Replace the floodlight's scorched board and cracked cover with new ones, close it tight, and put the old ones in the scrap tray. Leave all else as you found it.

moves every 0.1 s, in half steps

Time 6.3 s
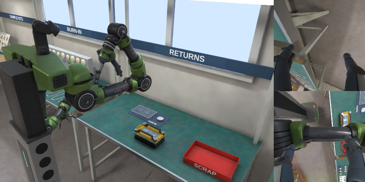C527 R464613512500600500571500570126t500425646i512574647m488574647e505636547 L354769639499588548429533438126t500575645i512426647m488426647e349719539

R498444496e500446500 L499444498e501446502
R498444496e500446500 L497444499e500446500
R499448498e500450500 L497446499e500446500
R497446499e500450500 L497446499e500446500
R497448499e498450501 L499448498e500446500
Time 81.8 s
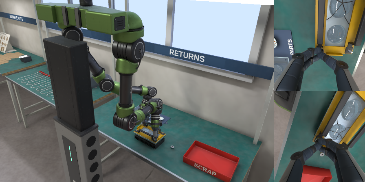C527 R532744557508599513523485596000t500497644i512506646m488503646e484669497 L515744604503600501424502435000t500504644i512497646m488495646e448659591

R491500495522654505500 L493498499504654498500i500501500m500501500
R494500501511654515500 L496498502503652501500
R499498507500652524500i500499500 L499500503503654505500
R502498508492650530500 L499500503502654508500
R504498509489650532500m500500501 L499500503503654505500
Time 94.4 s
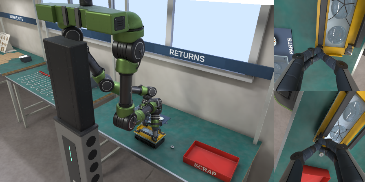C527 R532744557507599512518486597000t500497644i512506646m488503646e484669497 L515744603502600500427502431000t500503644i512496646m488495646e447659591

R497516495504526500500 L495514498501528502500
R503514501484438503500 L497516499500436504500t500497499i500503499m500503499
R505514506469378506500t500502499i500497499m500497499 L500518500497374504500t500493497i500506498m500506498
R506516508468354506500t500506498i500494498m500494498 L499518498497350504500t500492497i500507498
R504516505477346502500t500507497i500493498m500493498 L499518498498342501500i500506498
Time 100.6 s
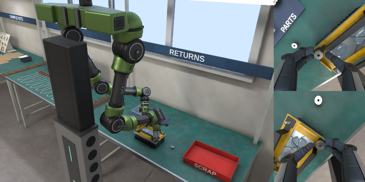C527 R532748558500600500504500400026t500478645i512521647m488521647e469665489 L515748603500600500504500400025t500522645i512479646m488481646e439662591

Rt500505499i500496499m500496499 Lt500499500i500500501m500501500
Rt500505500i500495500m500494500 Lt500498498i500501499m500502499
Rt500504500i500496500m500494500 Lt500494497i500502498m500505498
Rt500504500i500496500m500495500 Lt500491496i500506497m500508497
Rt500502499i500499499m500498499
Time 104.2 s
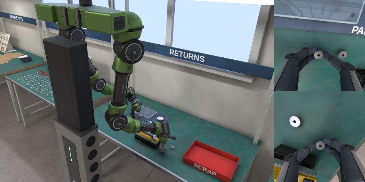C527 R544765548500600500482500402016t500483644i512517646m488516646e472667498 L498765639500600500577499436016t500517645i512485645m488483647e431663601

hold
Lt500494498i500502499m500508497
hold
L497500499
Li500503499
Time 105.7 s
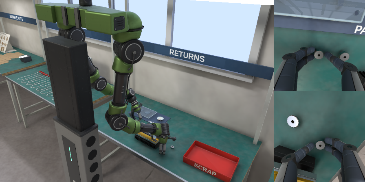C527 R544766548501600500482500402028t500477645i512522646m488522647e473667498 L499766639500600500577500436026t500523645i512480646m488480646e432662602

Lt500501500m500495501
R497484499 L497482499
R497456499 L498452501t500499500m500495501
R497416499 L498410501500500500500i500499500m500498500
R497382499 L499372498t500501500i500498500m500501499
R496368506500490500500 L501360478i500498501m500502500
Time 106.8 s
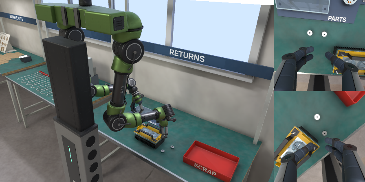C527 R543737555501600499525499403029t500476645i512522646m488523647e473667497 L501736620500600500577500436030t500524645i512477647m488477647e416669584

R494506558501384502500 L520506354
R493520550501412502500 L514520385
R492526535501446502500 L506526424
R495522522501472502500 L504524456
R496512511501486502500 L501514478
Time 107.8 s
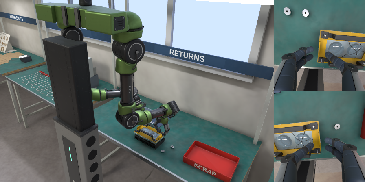C527 R542741565500600500577500436029t500476645i512522646m488523647e487669504 L505741597500600500577500436030t500524645i512477647m488477647e411669579

R497518499t500503500i500496500m500495500 L497518499t500497501i500504500m500505500
R496536497499500498500t500504500i500495500 L499536498t500496501i500505500
R496544497t500504500m500495500 L499544498501500502500t500496500i500505500m500505500
R497538499t500501500i500499500m500498500 L499538498i500502499m500502499
R499528498t500504499i500497499m500496499 L497528499t500494498i500504499m500505499
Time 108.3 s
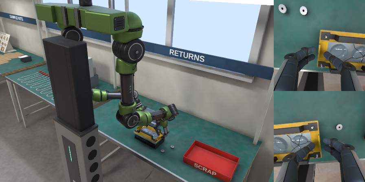C527 R542748565500600500577500436021t500480645i512518646m488518647e488669505 L505748597499600500577500436021t500520645i512482646m488482646e413669580

R497520499t500501500i500499500m500498500 L497520499t500497499i500502499m500502499
R497512499t500504499i500496499m500496499 L497512499t500494498i500504499m500504499
Rt500500501i500500501m500501500 Lt500492497i500506498m500506498
Lt500501501i500499501m500500501
Lt500505502m500497501
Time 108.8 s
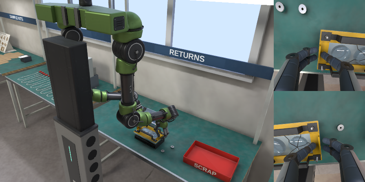C527 R542749565500600500577500436017t500483645i512517647m488516646e489669505 L505750596500600500577500436010t500513643i512486645m488486646e414669580

hold
Lt500505502
Rt500504500i500494499m500495500 Lt500498501i500504500m500504500
Lm500504500
Rt500504500i500494500 Lt500497501i500505500m500504500
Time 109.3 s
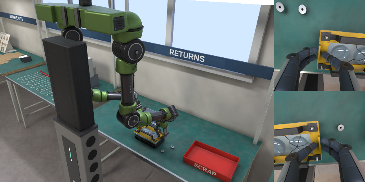C527 R542749565500600500577500436010t500486645i512513646m488513647e489669505 L505749596500600500577500436011t500515645i512487646m488487646e414669580

Rt500504500i500495500m500495500 Lt500496500i500505500m500504500
Rt500504500i500496500m500495500 Lt500496500i500505500m500504500
Rt500504500i500495500m500495500 L497504499500500500500t500495500i500505500m500504500
Rt500504501i500499500m500495500 Lt500496500i500500499m500504500
Rt500504501m500500499 Lt500496500i500499499m500499500
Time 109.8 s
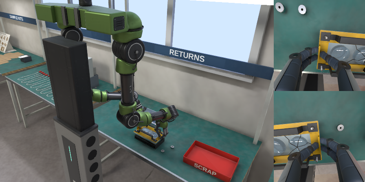C527 R542749565500600500577500436002t500490646i512510647m488509647e489669505 L505749596500600500577500436002t500509645i512490647m488490647e414669580

Rt500500501i500498499m500498499 Lt500496501m500499500
Rt500507496i500491496m500492496 Lt500494497i500508497m500506497
Rt500514492i500485494m500485494 Lt500487493i500515495m500514494
Rt500519489i500482492m500482492 L496504500t500482489i500519492m500519492
R497496499 L496498500t500483490m500517493
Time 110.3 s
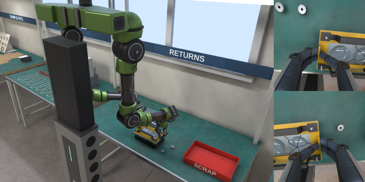C527 R542750565500600500577500436000t500492644i512508646m488508646e489669505 L505750596500600500577500436000t500507644i512491646m488491646e414669580

R497490499 L497490499
R497482499 L497484499i500516493m500515493
R499476498 L499476498
R496472497 L497472499
R497470499 L497470499
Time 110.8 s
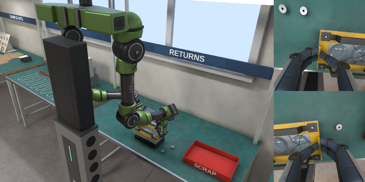C527 R542746565500600500577499436000t500492644i512508646m488508646e488669504 L505746596500600500577500436000t500507644i512492646m488492646e413669580

R497468499 L497468499
R500468500 L497468499
R500474500 L499474498
hold
R497492499
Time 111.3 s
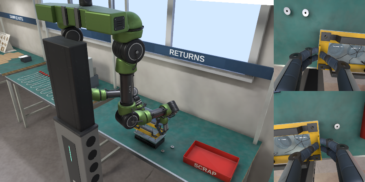C527 R542741565500600500577499436000t500492644i512507646m488508646e487669504 L505741596500600500577500436000t500507644i512492646m488492646e411669580

hold
L498498501
hold
R495498503 L495498503
R474498519 L474498519
R448498540 L448498540
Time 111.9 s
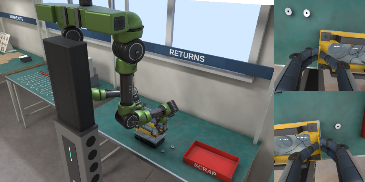C527 R541741567500600500577499436000t500492644i512507646m488508646e487669504 L503741598500600500577500436000t500507644i512492646m488492646e411669579

R423498561 L423498561
R407496575 L407496575
R399496581 L401496580
R398496583 L398498583
R398496583 L398498583
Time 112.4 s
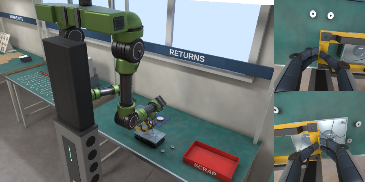C527 R522741582501600499577499436000t500492644i512507646m488507646e486669501 L484741614500600500577499436000t500507644i512492646m488492646e403669575

R398496583 L400498583
R398496583 L399498581
R398498583 L399498581
R398500583 L400500583
R401508582 L401508580
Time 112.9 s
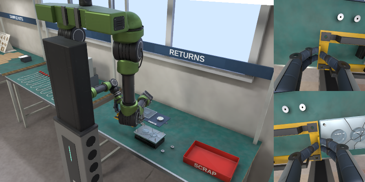C527 R501741599501600499577498436000t500492644i512507646m488507646e490669506 L464741631500600500577499436000t500507644i512492646m488492646e402669572

R415536569 L415536569
R434568553 L436568552
R459596530 L463596529
R480604514 L482604513
R495590503 L495592503
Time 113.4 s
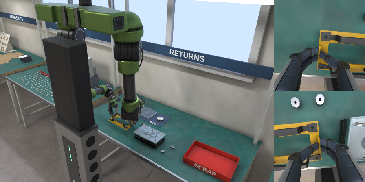C527 R490756609501600499577499436000t500492644i512507646m488508646e492669517 L453756640500600499577500436000t500507644i512492646m488492646e406669577

R499568498 L501570497
R500546496503500501500 L501548497
R499530498 L501530497
R499516498 L501516497
hold
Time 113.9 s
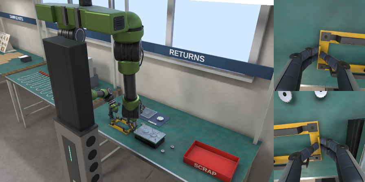C527 R490765608500600500577500436000t500492644i512507646m488507646e492668522 L453765640500600500577500436000t500507644i512492646m488492646e408669581

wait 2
Rt500514493i500488495m500488495 Lt500487493i500512495m500511495
R499496498t500505498i500496499m500496499 L499496498t500495498i500504499m500504499
R499488498t500499500i500501500m500501500 L499490498t500501500i500499500m500499500
R499474498t500498500i500502500m500502500 L499480498t500502500i500498500m500498500
R499452498t500497499i500503499m500503499 L501464497t500503500i500497500m500497500
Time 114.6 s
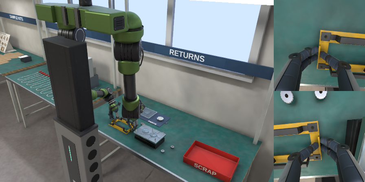C527 R490763609500600500577500436003t500490645i512510647m488510647e492668521 L453764640500600500577500436003t500509645i512489647m488489647e408669581

R498426496t500496499i500504499m500504499 L501446497t500504500i500496500m500496500
R499394498t500488501i500512500m500512500 L499422498t500513501i500488500m500488500
R502372495500496500500t500480501i500519500m500519500 L499400498t500521501i500481500m500481500
R510374489500478500500t500475501i500524500m500524500 L504380498t500525501i500477500m500477500
R521398479500454500500t500482500 L510372502500504500500t500518500i500482500m500482500
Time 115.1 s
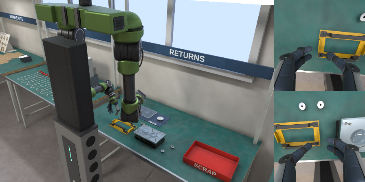C527 R491741608500600501580500441046t500467646i512531647m488531647e491669513 L453745640500600500577500436046t500533646i512469647m488469647e405669575

R525432477497422499500i500511500m500511500 L518390505500528500500
R526462479497398499500t500496500 L527420511502556499500
R525480482497384499500 L547452533512578497500
R524490484500378500500 L566472555523588493500
R529498502508380494500 L582484572535592490500
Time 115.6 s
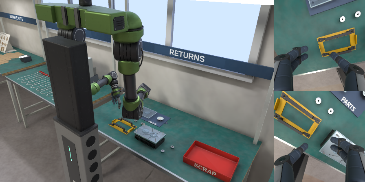C527 R496734604501600501600499510059t500461645i512537647m488537646e493668520 L462732647504600508542506410059t500539646i512462647m488462647e408669582

R535504523519382489500 L590488573540594490500
R539510541528386480500 L588488565540596492500
R539510550533386476500 L582488557540596496500
R538508544531386472500 L572488546538598500500
R535506532524384471500 L564488536536598505500
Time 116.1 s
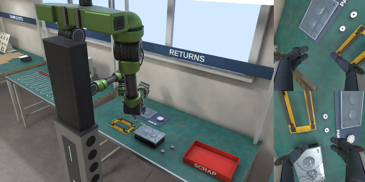C527 R505736613506597524559477577059t500461645i512537647m488538646e495667528 L479730660520594527477532408059t500539646i512462647m488462647e418667593

R531502514514382469500 L554486525532600511500
R527500496505382469500 L546484518527600516500
R523498474494382469500 L537484507523600520500
R521496455485382472500 L529484502520598524500
R519492432473382475500 L521484492515598528500
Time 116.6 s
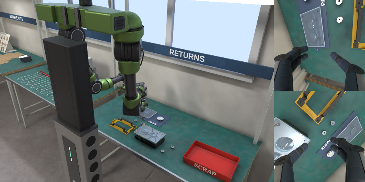C527 R510736610502596528477473593059t500461645i512537647m488538646e493667526 L488727663529592526420538453059t500539646i512462647m488462647e424666596

R516490413464384479500 L514482487511598532500
R516488393457386485500 L503480479506598537500
R516488384457388489500 L497478470501598539500
R519490405467386491500 L489474463495596542500
R522494434481382493500 L484472457491594542500
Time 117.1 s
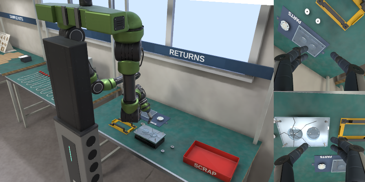C527 R514734590499600502413498549059t500461645i512538647m488538646e491669513 L488723658517598511403514519059t500539646i512462647m488462647e428665595

R525498459494378496500 L481472454487594539500
R528500471499376498500 L485474458485596534500
R526502475499376498500 L501476475489598523500
R523504478501378497500 L516480492495602513500
R519506480502378499500 L529482506500604504500
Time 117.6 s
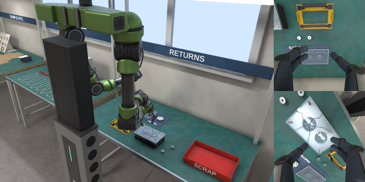C527 R519735584499600499407498464059t500461645i512538647m488538646e488669495 L488718652500600499437501577059t500539646i512462647m488462647e427666592

R520510482502384499500 L534482511500604500500
R521524483502412499500 L534484511500598500500
R520538486504448498500 L529486511500588500500
R514540487502476499500 L522490509502566499500
R509528491 L514492507501542497500
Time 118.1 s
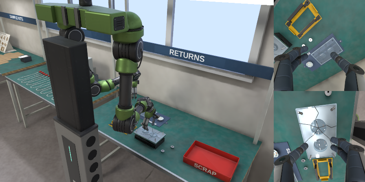C527 R523741581499600499435499424059t500461645i512538647m488538646e484667488 L494715655499600499494501600059t500539646i512462647m488462647e424667590

R504514494 L505496502501522497500
hold
hold
R499500498
L499498498
hold
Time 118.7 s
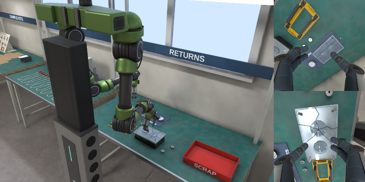C527 R524742581499600499436499424059t500461645i512538647m488538646e484667488 L495715655500600499501501600059t500539646i512462647m488462647e423667589

hold
R499508498t500492500i500509500m500509500
R501520497502498499500t500483500i500517500m500517500
R501530497t500476500i500524500m500524500
R501534497t500474500i500527500m500527500
R501534497i500522499m500522499
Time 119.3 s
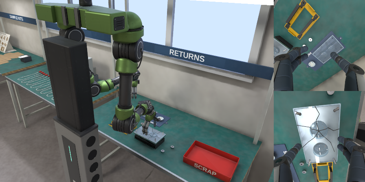C527 R524746580499600500436499423107t500438646i512561647m488561647e484668489 L495715655500600499501501600059t500539646i512462647m488462647e424667589

R501530497t500487499m500513499
R500524500
R497520499t500497500i500501500
R497516499
R497512499
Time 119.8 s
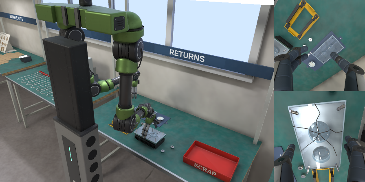C527 R524751580499600500436499423126t500425645i512574646m488574646e484668490 L495715655500600499501501600059t500539646i512462647m488462647e424667589

R499510498
R499508498
hold
hold
hold
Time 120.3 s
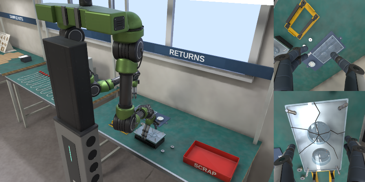C527 R524753580499600500436499423126t500425646i512574646m488574646e484668491 L495715655500600499501501600059t500539646i512462647m488462647e424667589

hold
Rt500505500i500494500m500494500
hold
Ri500495500m500495500
Rt500502499i500501500m500501500
Rt500503501i500497501m500496501
Rt500506502i500493502m500493502
Rt500506503m500492503
R498494501t500507502i500492502m500492502
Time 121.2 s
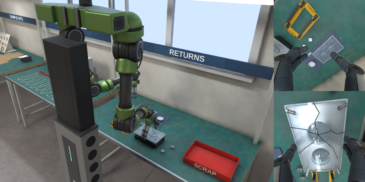C527 R524753580499600500436499423123t500430646i512570646m488570646e484668491 L495715655500600499501501600059t500539646i512462647m488462647e424667589

R500492500
R500490500
R500490500
hold
hold
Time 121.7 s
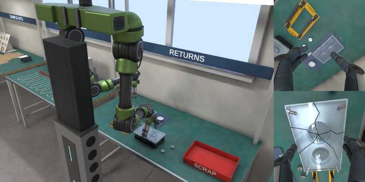C527 R524752580499600500436499423122t500431646i512570646m488570646e484668490 L495715655500600499501501600059t500539646i512462647m488462647e424667589

hold
hold
R498488501t500511503i500488503m500488503 L500498491500502500500t500509500i500492500m500492500
R498478501t500518504i500483504m500483504 L504498485500504500500t500517500i500483500m500483500
R497470499t500519504i500482504m500482504 L507498477500506500500t500524500i500476500m500476500
R499468498 L508498474500506500500t500526500i500473500m500473500
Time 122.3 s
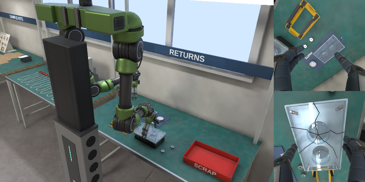C527 R524749580499600500436499423121t500431646i512569647m488569646e484668490 L496715653500600499502501600089t500554646i512447647m488447647e423667589

R499468498 L509498472500508500500i500479499m500479499
R499464498 L510496469500508500500t500513499
R502450499 L512496464500510500500
R506438495499504498500 L513496461500510500500m500498500
R521436488500530500500 L514498456500510500500i500499500
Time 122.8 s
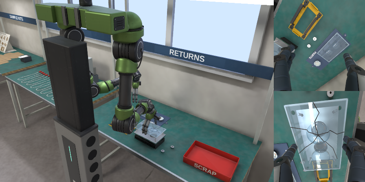C527 R525741580500600500436500423121t500431646i512569647m488569647e483667488 L498714647500600499509501600126t500575645i512427646m488426646e422668587

R535444481498562501500 L515498453500512500500
R557458480498594501500 L515496453500512500500
R574472483500612500500 L515496453500512500500
R585480484499620498500 L518496454499512498500
R590486480499624498500 L517498452497512499500
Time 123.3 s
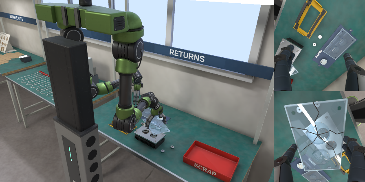C527 R536733577498600500404498473121t500431646i512569647m488569647e484668494 L502714637500600500517500599126t500575645i512426646m488426646e421668584

R585486469499624498500 L517496452498512501500
R576488455499626498500 L515496451500512500500
R568488443499626498500 L515496451500512500500
R564488439497626499500 L515496451500514500500
R561486438497624499500 L515496453500512500500
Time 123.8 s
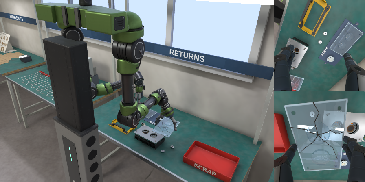C527 R552730568499600502419499558120t500431646i512569647m488569647e490669506 L506714628500600499525501597126t500575645i512426646m488426646e420668583

R563488442501624497500 L517496452500512500500
R582492453512622492500 L517496452499512498500
R605494466522618485500 L517496452499512498500
R627494478531616481500 L515496453500514500500
R637494482534614479500 L515496453500512500500
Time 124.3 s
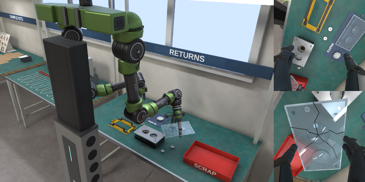C527 R571729560509599510492491599120t500431646i512569647m488569647e500669514 L510713618500600499534501594126t500575645i512426646m488426646e420668581

R636494480535616481500 L515496453500512500500
R621494476534610484500 L514496456500512500500
R581494480524580489500 L509498467
R541494488513544494500
hold
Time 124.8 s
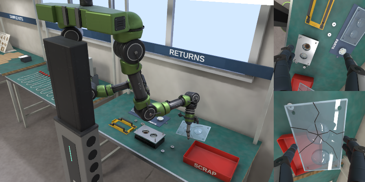C527 R594729556528594517553470580120t500431646i512569647m488569647e511666518 L513713610499600500541500591126t500575645i512426646m488426646e421668580

hold
hold
hold
hold
R526498485511538499500 L506498484499504498500
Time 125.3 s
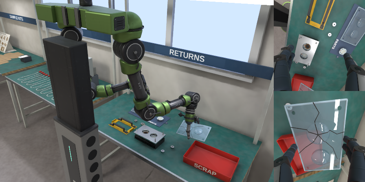C527 R594728556529594517554469579120t500431646i512569647m488569647e512666518 L512713610499600500541501591126t500575645i512426646m488426646e421668580

R553496473522576501500 L510496469497508499500
R569492459530608503500 L514496456499512498500
R566490453532616507500 L515496453500514500500
R554488446528618513500 L515498453500514500500
R542488443527618520500 L515496453500512500500
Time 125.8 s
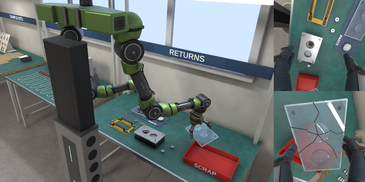C527 R606728549536593512590462522120t500431646i512569647m488569647e520664517 L516712602500600499548501588126t500575645i512426646m488426646e422668579

R529484440524618527500 L514496454500512500500
R514482436522618532500 L514496454500512500500
R502478433516616539500 L515496453500512500500
R491476429513614542500 L515496453499512498500
R491474429509614542500 L514496454499512498500
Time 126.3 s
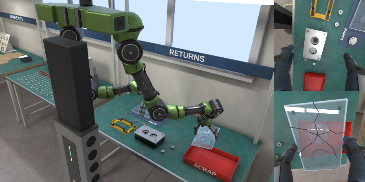C527 R610725535518598501580486442120t500431646i512569647m488569647e528661512 L519712593499600500555501584126t500575645i512426646m488426646e424668578

R494476432506616537500 L513496456497512499500
R518478439506618526500 L511496462498510501500
R540482448504620514500 L510496464500510500500
R557484453502622504500 L510498469500508500500
R563486455500622500500 L509498472500508500500
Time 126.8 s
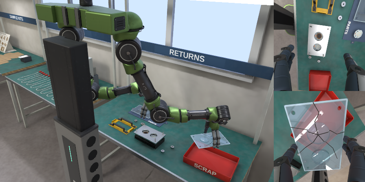C527 R614721523500600499510499400120t500431646i512569647m488569647e529661506 L522711584499600499561501579126t500575645i512426646m488426646e426667576

R562486458499616498500 L507496477500506500500
R555488463501604497500 L504496480500506500500
R542490471499578498500 L502498486
R526492481499552498500
R512494492499526498500
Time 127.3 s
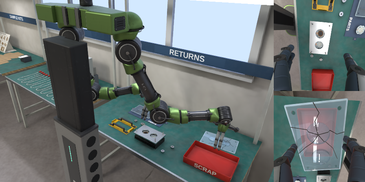C527 R625719516499600500445499417120t500431646i512569647m488569647e529661505 L524711581499600499564501577126t500575645i512426646m488426646e428667576

L496498497
hold
R497496499499500498500
hold
hold
hold
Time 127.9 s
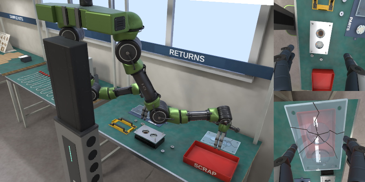C527 R626719515500600499441499419120t500431646i512569647m488569647e529661505 L524711580499600499564501577126t500575645i512426646m488426646e428667575

hold
R496496500
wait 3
R496500500 L498502501
R496510500e503512501 L498512501e502514499
R496526500e503528501 L498528501e502530499
R496544500e504544500 L497546499e500546500
R498558501e504550500 L497560499e500552500
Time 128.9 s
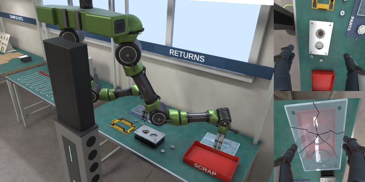C527 R626723515500600499441499419120t500431646i512569647m488569647e529665505 L524715580499600499564501577126t500575645i512426646m488426646e428670575

R498562501e504552500 L497564499e500554500
R498556501e504552500 L496560500e500554500
R497550499e503552501 L496552500e500554500
R497548499e503552501 L496550500e500554500
R497550499e503552501 L497550499e502554499
